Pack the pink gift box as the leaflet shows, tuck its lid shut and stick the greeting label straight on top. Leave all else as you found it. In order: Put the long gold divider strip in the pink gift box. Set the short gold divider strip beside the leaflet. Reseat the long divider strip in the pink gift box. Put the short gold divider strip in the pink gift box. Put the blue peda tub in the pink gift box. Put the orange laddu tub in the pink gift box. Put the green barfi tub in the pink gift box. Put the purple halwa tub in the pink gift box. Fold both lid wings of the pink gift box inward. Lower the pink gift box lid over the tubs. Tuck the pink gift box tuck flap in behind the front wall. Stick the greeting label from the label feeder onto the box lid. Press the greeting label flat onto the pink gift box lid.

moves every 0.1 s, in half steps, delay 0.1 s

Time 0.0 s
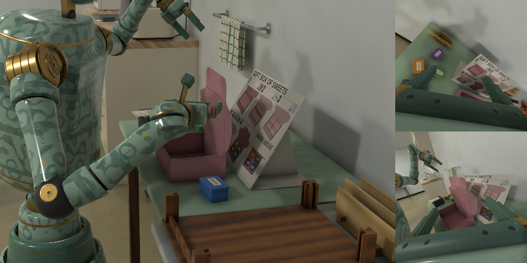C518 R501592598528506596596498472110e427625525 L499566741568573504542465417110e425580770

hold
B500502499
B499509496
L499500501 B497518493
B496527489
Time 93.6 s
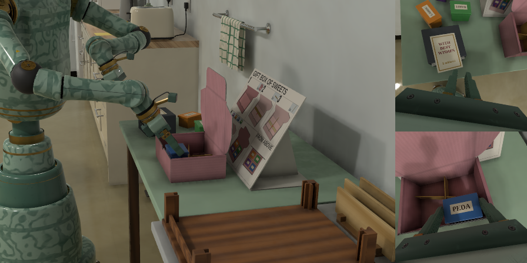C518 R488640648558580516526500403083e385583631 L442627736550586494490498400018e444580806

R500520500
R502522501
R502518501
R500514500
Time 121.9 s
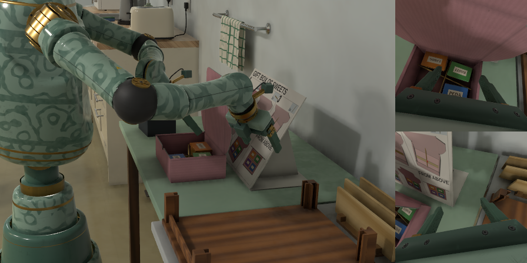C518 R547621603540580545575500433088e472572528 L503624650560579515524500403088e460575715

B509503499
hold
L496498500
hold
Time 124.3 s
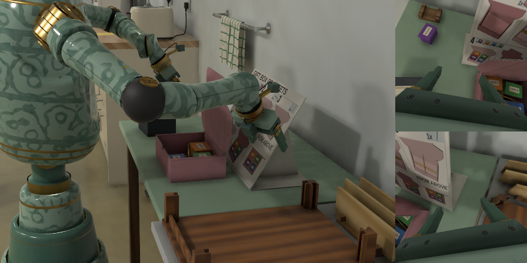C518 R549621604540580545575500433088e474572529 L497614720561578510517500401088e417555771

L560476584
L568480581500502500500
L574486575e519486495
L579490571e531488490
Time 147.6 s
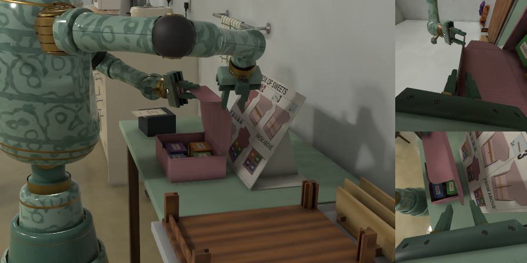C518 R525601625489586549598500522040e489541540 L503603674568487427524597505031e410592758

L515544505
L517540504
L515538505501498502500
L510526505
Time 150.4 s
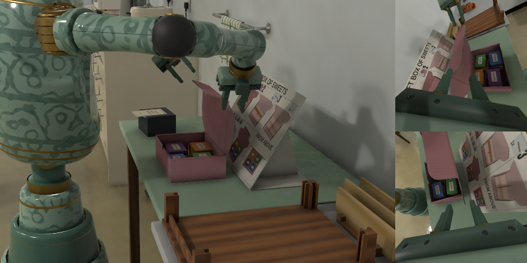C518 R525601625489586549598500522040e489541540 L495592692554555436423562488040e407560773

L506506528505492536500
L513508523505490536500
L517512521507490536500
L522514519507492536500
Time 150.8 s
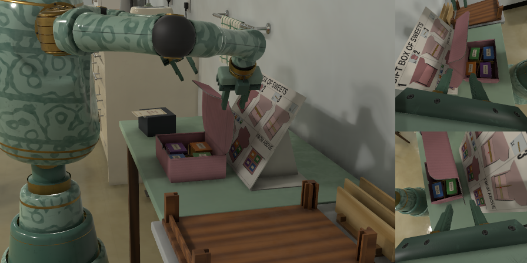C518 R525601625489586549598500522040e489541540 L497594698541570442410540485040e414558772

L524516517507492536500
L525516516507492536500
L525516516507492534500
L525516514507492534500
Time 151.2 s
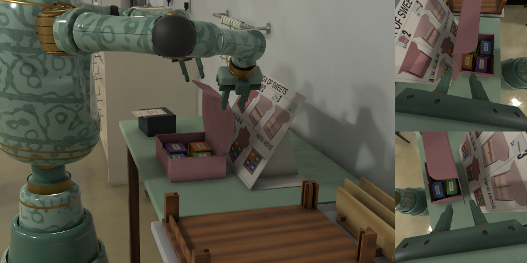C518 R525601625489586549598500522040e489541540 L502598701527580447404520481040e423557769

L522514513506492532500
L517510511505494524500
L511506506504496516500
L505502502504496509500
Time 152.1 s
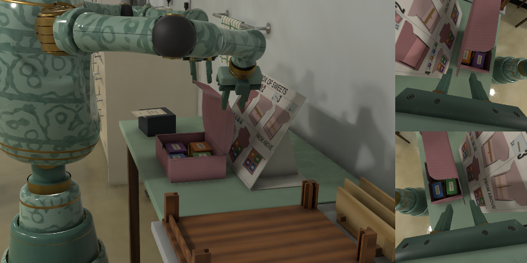C518 R525601625489586549598500522040e489541540 L507601703510587451403498476040e435554763

hold
Le499486503
L497498499e500466504
Le501456504
Le503454501
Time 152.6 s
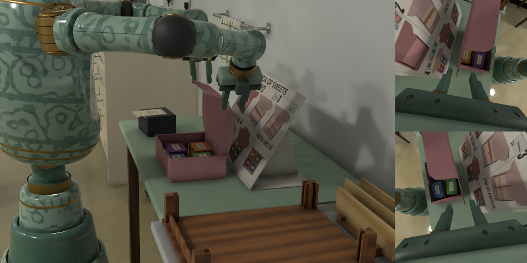C518 R525601625489586549598500522040e489541540 L507601703510587451403498476040e436549763

L500498500e502452499
Le503454497
Le504454494
Le504462494
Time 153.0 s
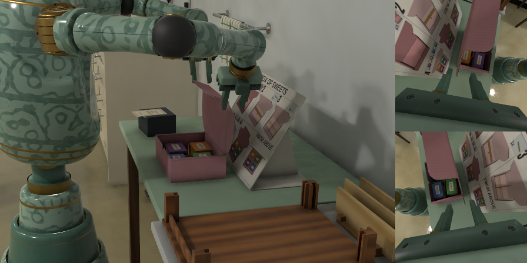C518 R525601625489586549598500522040e489541540 L507601703510587451403498476040e437539762

hold
hold
hold
hold
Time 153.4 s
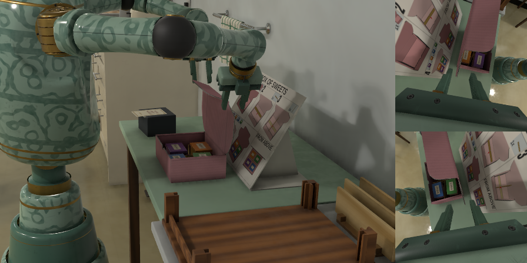C518 R525601625489586549598500522040e489541540 L507601704510587452403498476040e437537762

R503504507500496504500 L501516497
R506510515497494510500 L503532497498500501500
R505522519497494508500 L506544498499500503500
R502532516498496505500 L506546498499502503500
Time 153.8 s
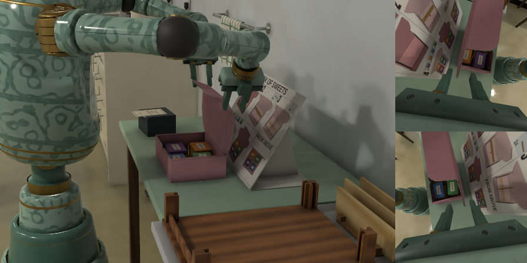C518 R526603627483587547597505525040e491542544 L507607703509587451403497476040e439540761

R498540511 L502540495e517512487
R497542508 L502530495501500502472e510512492
R497538508 L501516497e505510496
R496534506 Le502506499
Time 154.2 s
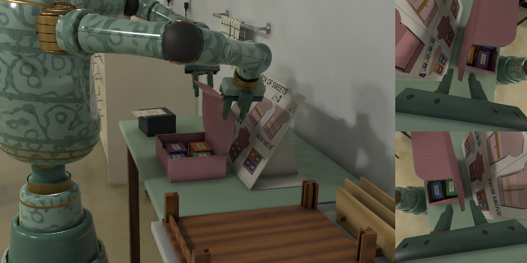C518 R526612629482586547596506526040e493546547 L508613702508587451403495477012e441543759

R500516504
L498500501
R499498498
R499498498500500500472
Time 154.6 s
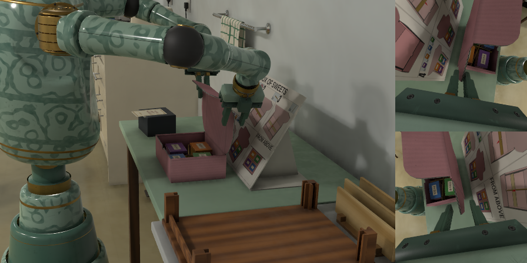C518 R526614630482586547596506526040e493547548 L508613702508587451403496477012e441543759

hold
hold
hold
hold
R498498501499508498500 L497498499499492498500
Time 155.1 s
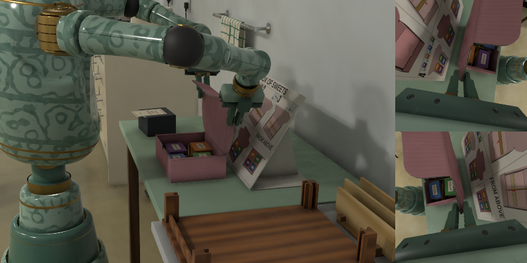C518 R526614630482586547596506526012e493547548 L508613703508587451403496477012e441543759

R497498499499516498500 L497498499501482497500
R497498497499526496500 L496498501504474499500
R497498497499534496500 L496496501504468499500
R497496497499536496500 L496496501503464497500
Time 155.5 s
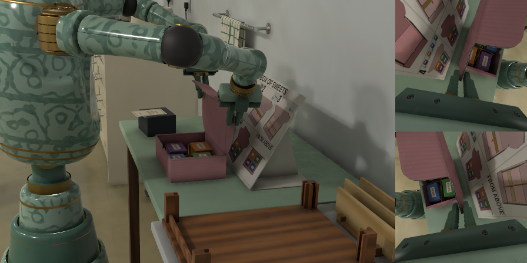C518 R526614630490587548599504512012e491547544 L508613703516587454407497463012e438541761

R497496497499536496500 L494498502505462496500
R497496497498538494500 L494496502506462498500
R497496497498538494500 L494496500504462499500e493476503
R492496497497538497500 L493496498504462499500
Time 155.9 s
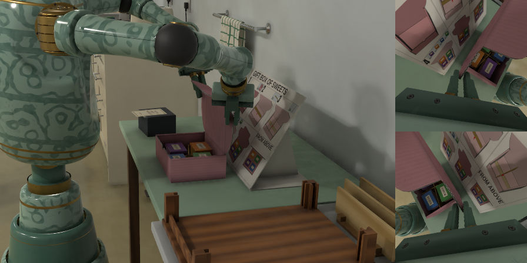C518 R525613629506588548599501485012e489545540 L507613703529588462420500440012e435538763

R489498498496538500500 L490498497504462500500
R487498499496538500500 L487498494504462500500
R483498500496538501500e501490504 L486498492503460503500
R482498503496538501500e506488510 L486498491503462503500
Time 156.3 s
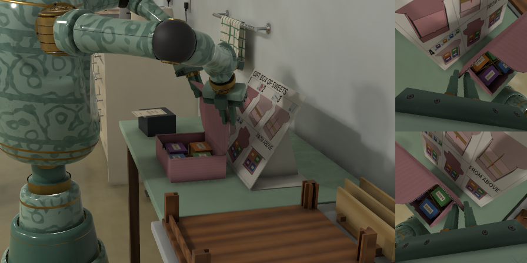C518 R523613628518589542593499462014e489543540 L505612703537589472437502422013e435535763

R482498505494538502500 L487498488504462505500
R481498505494538502500 L486498486504462505500
R481498507494538502500 L488498485504462505500
R482498509495536504500 L487498483504464505500
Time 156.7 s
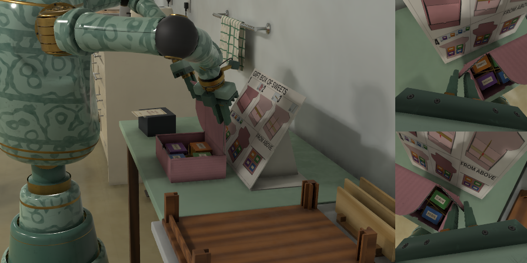C518 R519613628528591531577498436013e491541544 L502612701540591487464503407014e439533760

R482498509495536504500 L489498483502464506500
R481498512493536505500 L488498481503462507500e535490467
R482500513494538507500 L488500481503462507500e536488465
R482500513494538507500 L490500478504464509500
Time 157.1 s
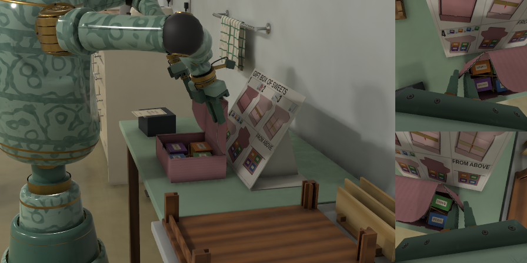C518 R516613630533593519557497418013e494540551 L500612698538592500490504401013e445531754

R479500517493536509500 L489500476502464510500
R481500522493536509500 L494500472500464511500
R481500524495534508500 L495500470501466508500
R484500519498524505500 L497500475500476506500
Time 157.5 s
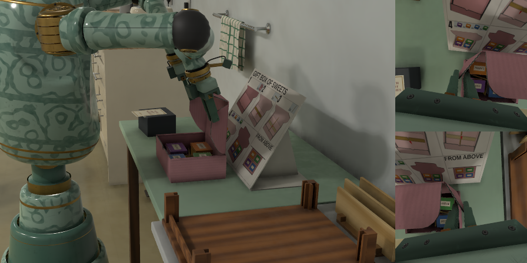C518 R512613634531595507534495406012e498540561 L498612693531594509515505401013e452531747

R491500510499510503500
hold
R498500501 L499500498
L500500500
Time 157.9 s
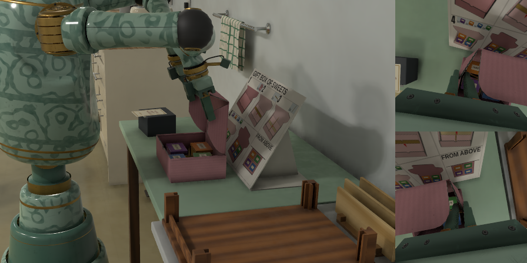C518 R511613636530595504527495404012e498540564 L498612691529595512522505403012e453531745

R499500498
R501500497500498500500 L501500502500502500500
R498500501498500501500 L501500497500500500500
R494500507498506501510 L501500491501492502509
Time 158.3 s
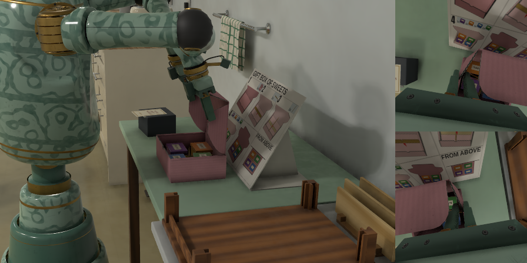C518 R511613635530595503527495404012e498540563 L498612691529595511522505403013e453531745

L501500491500494500500
R500498500502494499500 L499500498499506498500
R506498493503482497500 L500498506500520496500
R508498488504474494509 L501500513500528494510
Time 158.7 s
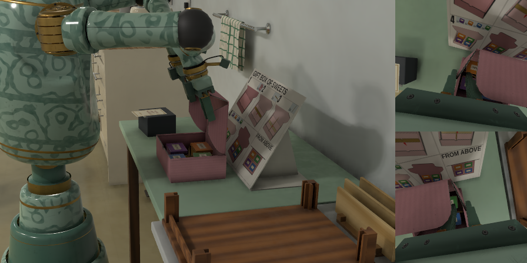C518 R511613636530595505531495405023e498540563 L498612690530595511519505402022e453531745

R510500488506470493500 L502500516497530493500
R510500488509468495500 L505500518495530491500
R515500488515470499500 L508500516488528492500
R521500492520476503500 L512500515480524493500
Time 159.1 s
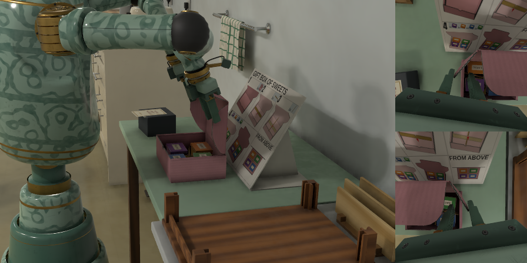C518 R513613633531594516549498413032e496541556 L499612693536593502500502400032e449532751

R523500493526482507500 L517500515474520493500
R522500496527484509500 L518500514472518494500
R518500495522486507500 L513500512477514496500
R514500497517490504500 L510500509484510498500
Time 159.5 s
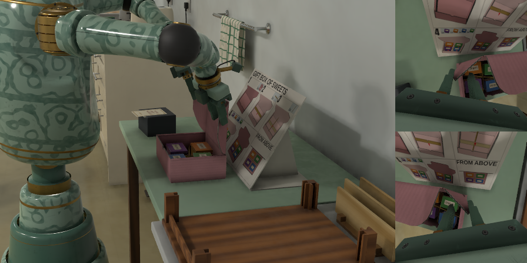C518 R518613632522590537560517422032e490547543 L503612697539589478484483403032e437538762

R503488492511496506500 L499488509487504501500e483498511
R492470486507502512500 L486472509488498509500
R486456480505506519500 L478456509487494516500
R483448479506506526500e486472480 L474448510482492520500
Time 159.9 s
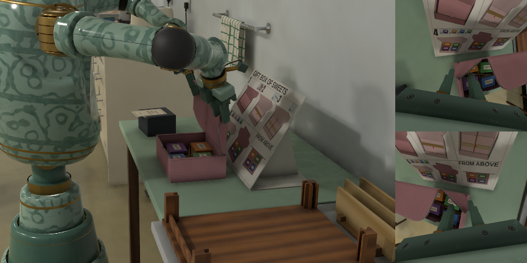C518 R518608630515589543558527423032e487546538 L501607699535589470485474405032e433537764

R489458483505508530500e491478488 L480458510480492525500
R499476492505510535500 L494476507478490528500
R506494498505510536500 L504494505477490530500
R511500502505510536500 L511498502477490530500
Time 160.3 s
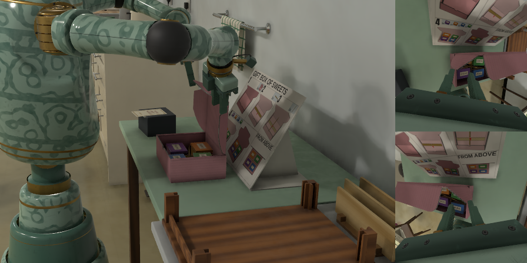C518 R517602627497589546545542421032e487544537 L499602701520589459498458409032e431536766

R511500502505510536500 L511498502477490528500
R510498503507510536500 L509498501478490528500
R510498503507510536500 L510498503478490528500
R510498505507510534500 L511498502477490528500
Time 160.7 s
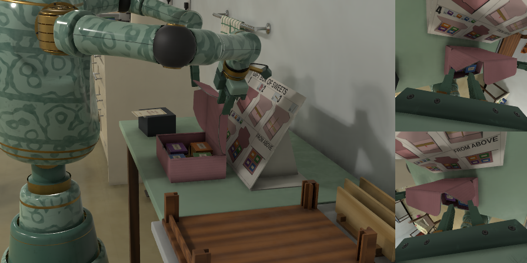C518 R519602628477583550526555421032e490547542 L502602701505584446515446417032e435540763

R512500504505510535500 L511498502477490528500
R510498505505510536500 L511498502477490528500
R512496504507512536500 L514496503478490528500
R512498504507512534540 L513496501478490528540
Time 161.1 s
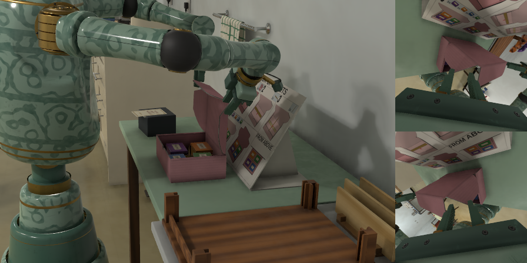C518 R522602629462575555507561421032e492549546 L504602702495575434530438428032e439544761

R510498503507510534540 L511496502478490528540
R508500503507510534540 L510498503478488528540
R505502502507510536532 L506502500478488528540
R501506502505510536500 L501506497477490528532
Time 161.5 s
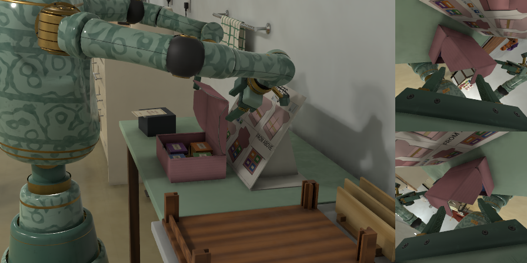C518 R524602630448559562482564425104e494554553 L507601702486560421551436442100e445550756

R499508503505510535500 L501506497477490528500
R499508503506510532500 L501506497480490525500
R499506503506508528500 L499506498483492522500
R498504501503506520500 L499504496487494516500
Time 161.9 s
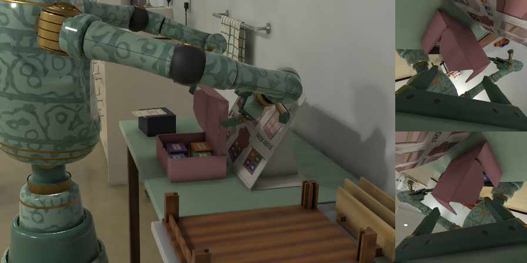C518 R524604630441543568462560429104e495560559 L507603702482544412566439456104e448556752

R498502501502504512500 L499502498493496509500
hold
hold
hold
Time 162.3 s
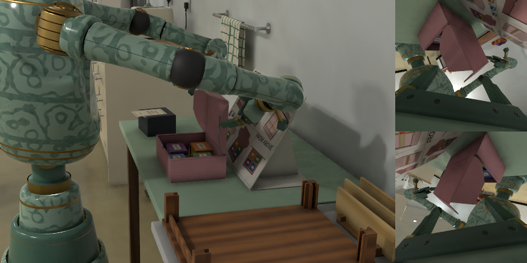C518 R524604630440539570458559431104e495561560 L507603701481540410569441459104e448558751

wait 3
R492498514 L502496484
R485496527500502500500 L505496468
R478496532 L502496461
R475498529 L498498460
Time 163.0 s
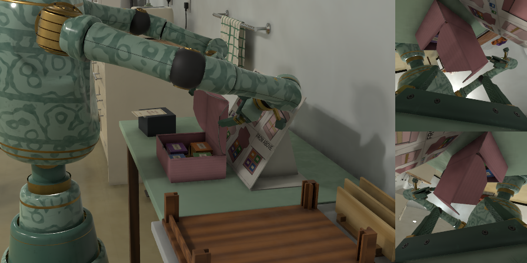C518 R523604633440539570458559431104e495561559 L508603698481540410569441459104e449558750

R474498527498502501500 L491498461
R474498527499502503500 L485498461
R479500529498500507500 L488498462498500505500
R484502530499500513500 L496500463497500510500
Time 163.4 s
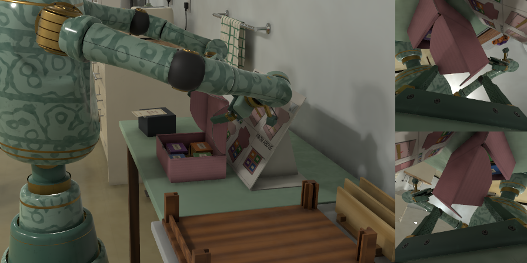C518 R517604640440539570456557431104e495562558 L506603689481540410570441459104e448558751

R494504528496500519500 L509504467494500517500
R503504525494500524500 L516504475492500524500
R509502518493500526500 L518504485492500529500
R511502513493500526500 L517502494494498528500
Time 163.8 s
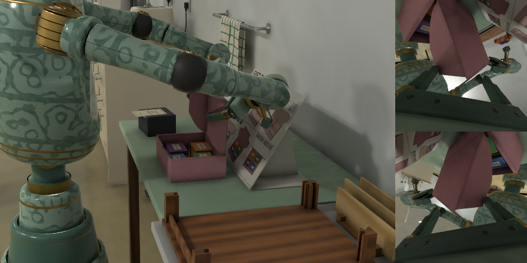C518 R516604645435533568449548429104e496565568 L508603683475534409577450461104e454561743

R510502509495502521500 L514502497494498524500
R505502507498502516500 L509500496496500517500
R501500504
hold
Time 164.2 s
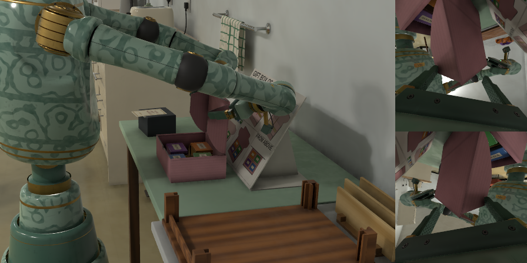C518 R518605647431525568442537427104e497566575 L510604682471527408584462462104e458564735

R501498502500500500500 L500498500
hold
hold
hold
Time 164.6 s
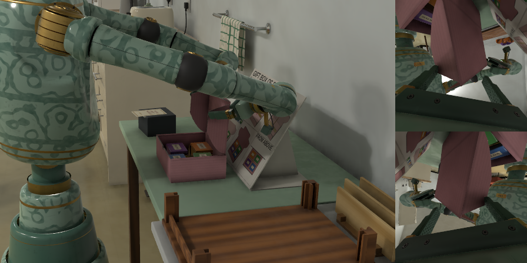C518 R518605647431525567443537427105e497566576 L510604682471527408584461462104e458564735

hold
R492500490501500502465 L491502504499498503466
R487500482 L481504507498496505500
R481502484501502497500 L476504505499498498500
R475504490503502486500 L471504498504500488500
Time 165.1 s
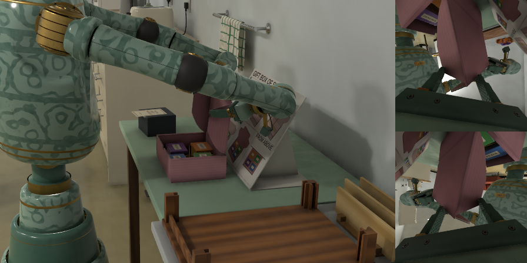C518 R517605645430525567442537427070e496567573 L509604683471525408585463463070e456564738

R467506491506500476500 L467504491506500476500e466478556
R460508492507500469500e487488428 L461506487507498469500
R456510491509500467500 L458510486509498467500
R452514493508500465500 L456512485509500467500
